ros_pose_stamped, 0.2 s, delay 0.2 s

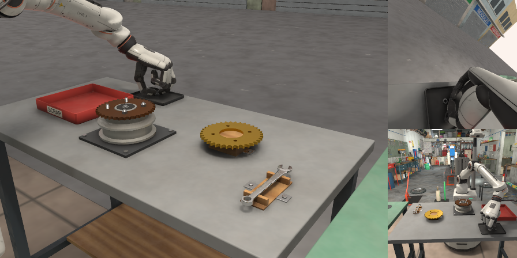R 834 199 5, 5 -3 -100, 80 -60 5, 0, tips 24 51 155, 26 78 157, 10 64 89, -14 61 79, -31 60 72. Base. Camera 18 -751 409, 66 64 -39, 69 -73 -1
pose: {position: {x: 0.8343, y: 0.1988, z: 0.0050}, orientation: {x: 0.893, y: 0.449, z: 0.015, w: 0.023}}
gripper: {position: 0.0000}
thumb: {thumb_x: 0.0244, thumb_y: 0.0505, thumb_z: 0.1548}
index: {index_x: 0.0260, index_y: 0.0784, index_z: 0.1569}
middle: {middle_x: 0.0095, middle_y: 0.0636, middle_z: 0.0887}
ring: {ring_x: -0.0144, ring_y: 0.0607, ring_z: 0.0794}
little: {little_x: -0.0312, little_y: 0.0599, little_z: 0.0724}
base: {forward: 0.0000, left: 0.0000, turn_left: 0.000}

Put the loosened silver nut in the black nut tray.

pose: {position: {x: 0.8342, y: 0.1987, z: 0.0045}, orientation: {x: 0.893, y: 0.449, z: 0.015, w: 0.022}}
gripper: {position: 0.0096}
thumb: {thumb_x: 0.0248, thumb_y: 0.0420, thumb_z: 0.1548}
index: {index_x: 0.0250, index_y: 0.0892, index_z: 0.1569}
middle: {middle_x: 0.0095, middle_y: 0.0626, middle_z: 0.0957}
ring: {ring_x: -0.0144, ring_y: 0.0577, ring_z: 0.0834}
little: {little_x: -0.0312, little_y: 0.0599, little_z: 0.0754}
base: {forward: 0.0000, left: -0.0001, turn_left: 0.000}
